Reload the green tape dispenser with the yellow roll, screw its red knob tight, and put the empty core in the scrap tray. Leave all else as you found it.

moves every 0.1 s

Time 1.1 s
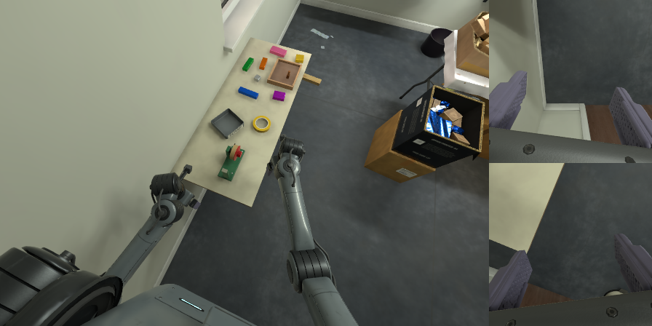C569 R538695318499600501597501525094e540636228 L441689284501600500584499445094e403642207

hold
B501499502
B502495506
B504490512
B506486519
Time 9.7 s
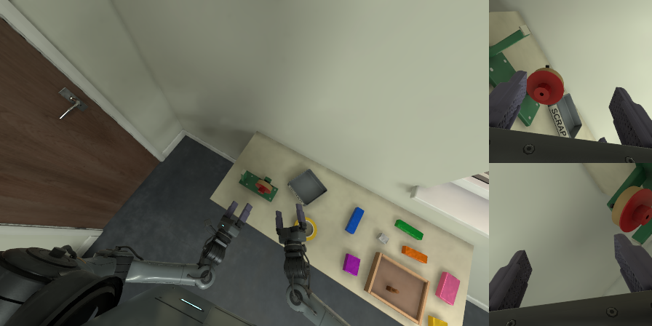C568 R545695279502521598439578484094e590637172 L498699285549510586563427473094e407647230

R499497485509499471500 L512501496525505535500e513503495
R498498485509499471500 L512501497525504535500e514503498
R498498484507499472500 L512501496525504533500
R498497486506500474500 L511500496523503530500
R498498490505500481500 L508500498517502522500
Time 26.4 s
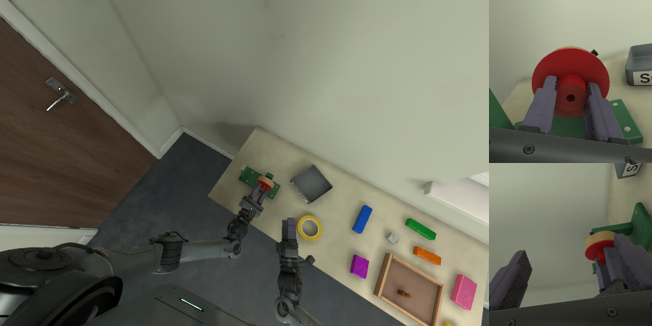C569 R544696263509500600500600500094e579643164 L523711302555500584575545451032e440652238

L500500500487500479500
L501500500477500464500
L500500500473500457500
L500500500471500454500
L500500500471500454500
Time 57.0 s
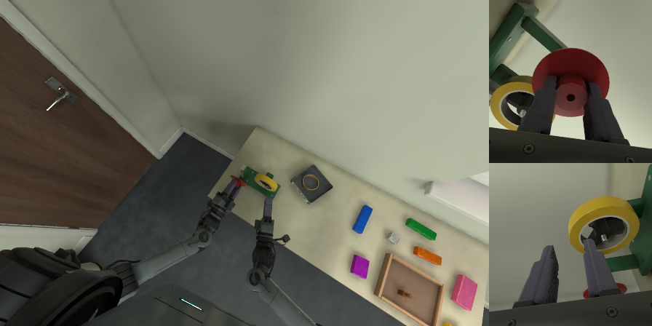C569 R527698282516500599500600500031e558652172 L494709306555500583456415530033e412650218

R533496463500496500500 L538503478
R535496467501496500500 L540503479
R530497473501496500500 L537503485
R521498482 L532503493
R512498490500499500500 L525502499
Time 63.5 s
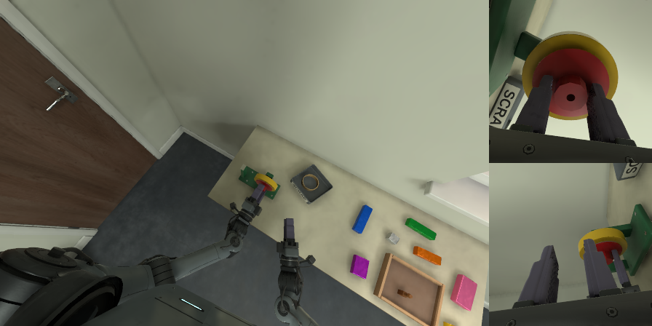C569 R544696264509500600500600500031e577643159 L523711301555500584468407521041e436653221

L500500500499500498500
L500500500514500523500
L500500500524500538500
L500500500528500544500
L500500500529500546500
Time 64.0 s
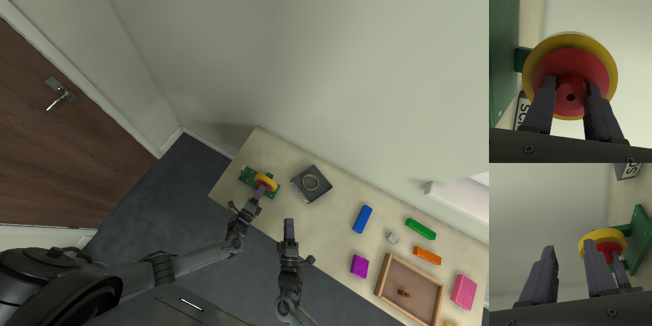C569 R544696264509500600500600500031e577643159 L523711301555500584508400495033e436653225

L500500500529501546500
L500499500529501546500
L500499500529500546500
L500499500529500546500
L500499500529501545500
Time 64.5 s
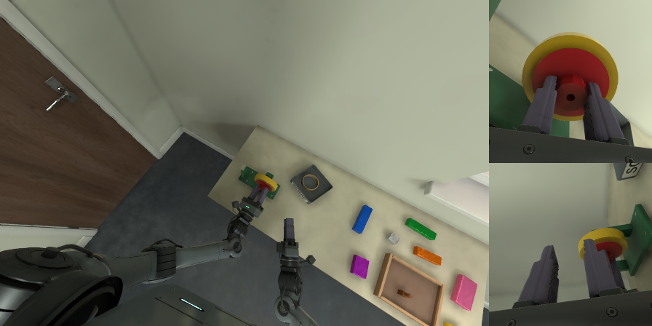C569 R544696264509500600500600500031e577643159 L523711301555500584576459450033e437653233

L501499500529501545500
L501498500528501544510
L501498500525501539508
L501498499518501528500
L501498499502501502500
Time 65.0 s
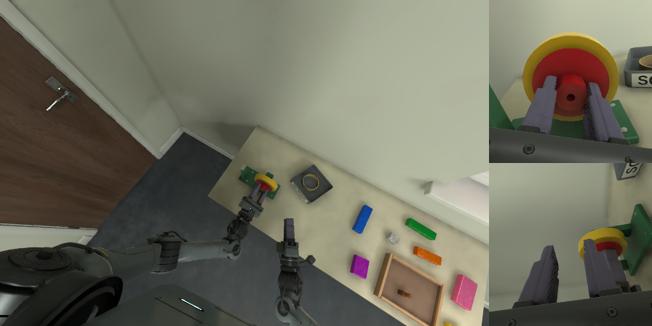C569 R544696264509500600500600500031e577643159 L522711301555501584576540450033e439652238

L502498499487501477500
L500502499477500463500
L499501500472500456500
L500501500471500454500
L499501500471500454500
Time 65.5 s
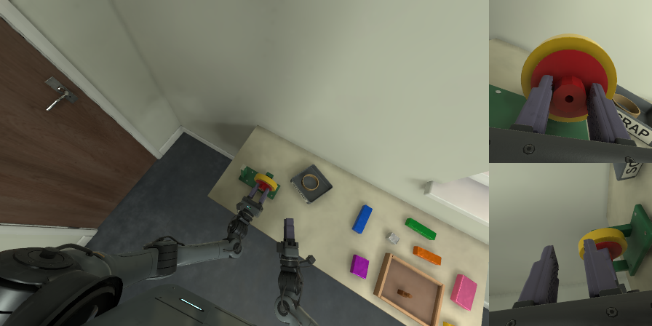C569 R544696264509500600500600500031e577643159 L523711301555500584579468448041e437653233

L500500499471500454500
L500500500471500454500
L500500500471500454500
L500500500471500454500
L500500500471500454500
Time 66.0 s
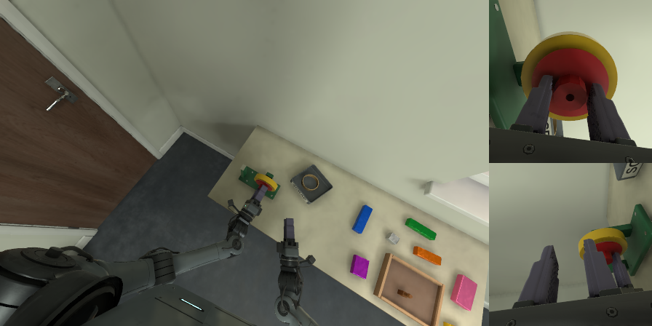C569 R544696264509500600500600500031e577643159 L523711301555500584516402490041e436653226

L500500500472500455480
L500500500475500461500
L500500500482500472500
L499500500499500498500
L500500500515501523500
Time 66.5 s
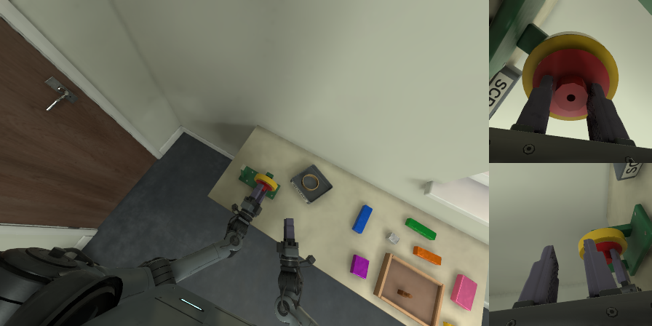C569 R544696264509500600500600500031e577643159 L523711301555500584464410524033e436652220

L501500500523501538500
L501500500527500544500
L501500500529500546500
L501500500529500546500
L501500500529501546500
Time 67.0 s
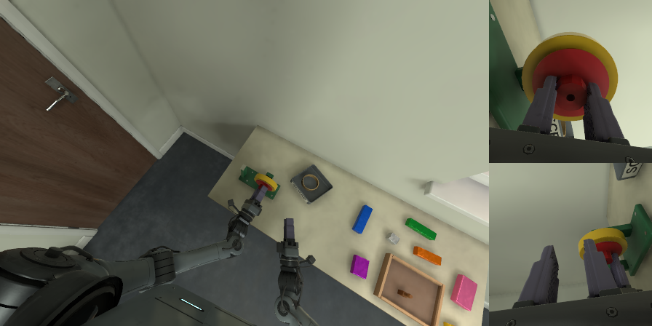C569 R544696264509500600500600500031e577643159 L523711301555500584541413473033e436653228

L501499500529501546500
L501499500529501546500
L501499500529501545500
L501499500529501545500
L501499500529501544510
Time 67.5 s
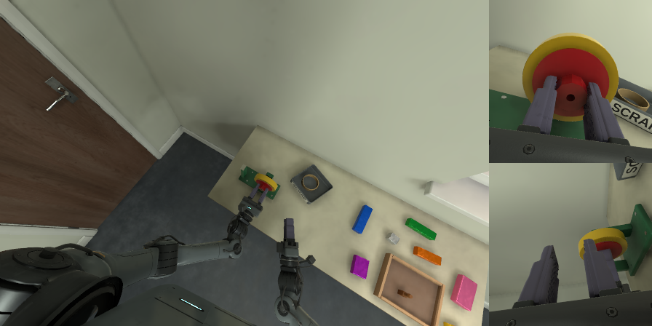C569 R544696264509500600500600500031e577643159 L522711301555501584584499445033e438653235

L501499500525501539508
L502499500518501528500
L502499500502501502500
L502499500486501477500
L500500500476500463500
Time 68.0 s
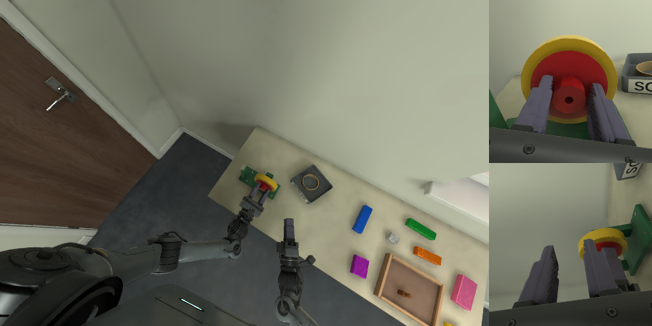C569 R544696264509500600500600500031e577643159 L523710302555500583580527447041e439653237

L499501499472500456500
L499501499471500454500
L500500500471500454500
L500500500471500454500
L500500500471500454500
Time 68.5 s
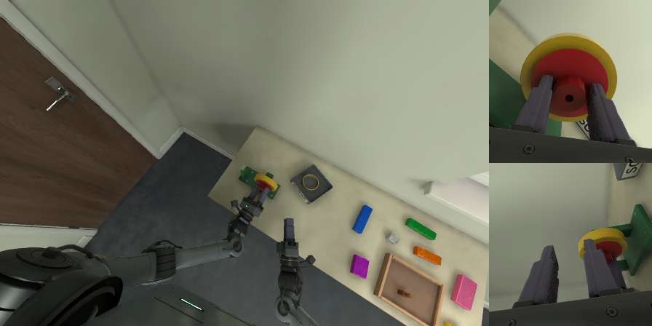C569 R544696264509500600500600500031e577643159 L523711301555500583561432460041e436653230

L500500500471500454500
L500500500471500454500
L500500500471500454500
L500500500472500456480
L499500500475500461500
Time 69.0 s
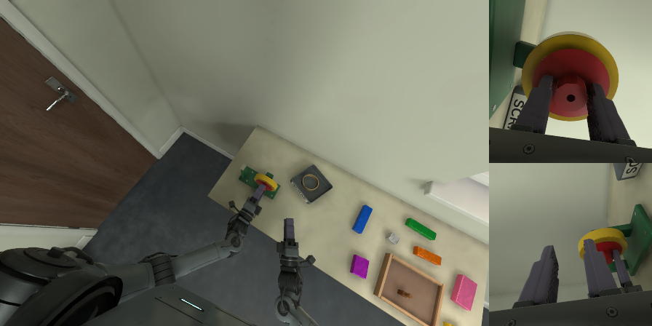C569 R544696264509500600500600500031e577643159 L523711301555500583482402512041e436653222

L500500500480500469500
L500500500489500483500
L500500500497500495500
hold
hold
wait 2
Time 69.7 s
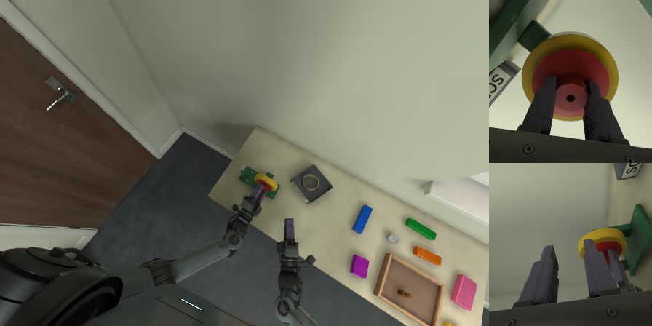C569 R544696264509500600500600500031e577643159 L523711301555500583455416530033e436652220

L500500500509500514500
L501500500518500528500
L501500500524500537500
L501500500527500543500
L500500500529500546500
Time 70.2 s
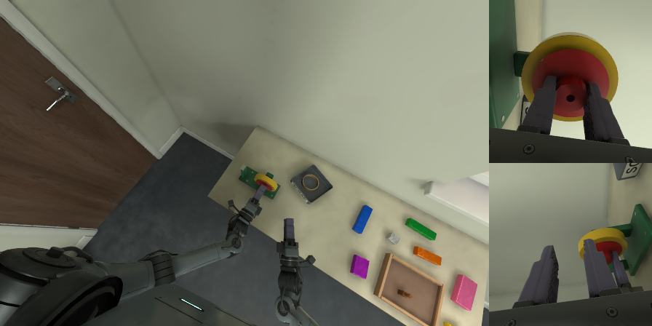C569 R544696264509500600500600500031e577643159 L523711301555500584515402491033e436653225

L500500500529500546500
L501500500529501546500
L501499500529501546500
L501499500529501546500
L501499500529501546500
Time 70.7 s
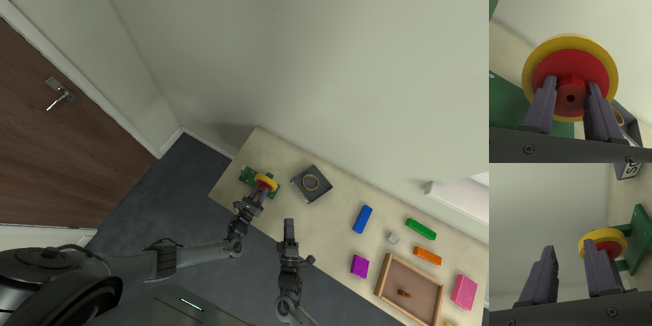C569 R544696264509500600500600500031e577643159 L523711302555501584579466449033e437653233

L501499500529501546500
L501499500529501545510
L501499500526501540508
L501499500519501529500
L501499499503501504500
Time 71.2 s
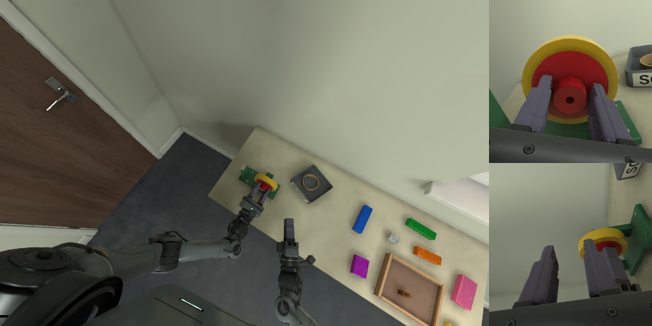C569 R544696264509500600500600500031e577643159 L523710302555500584575544451042e439652238

L500501499487501479500
L499501499477500464500
L500500500473500457500
L501500500471500454500
L500500500471500454500
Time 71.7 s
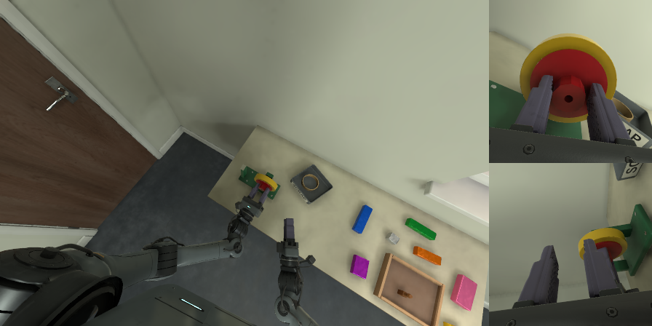C569 R544696264509500600500600500031e577643159 L523711301555500583576459450041e437653234

L499500500471500454500
L500500500471500454500
L500500500471500454500
L500500500471500454500
L500500500471500454500
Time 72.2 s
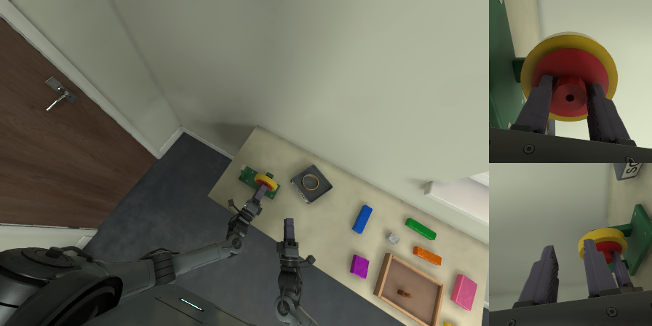C569 R544696264509500600500600500031e577643159 L523710302555500583508401494041e436653226

L500500500472500456480
L500500500475500461500
L500500500481500470500
L500500500497500495500
L500500500513500521500
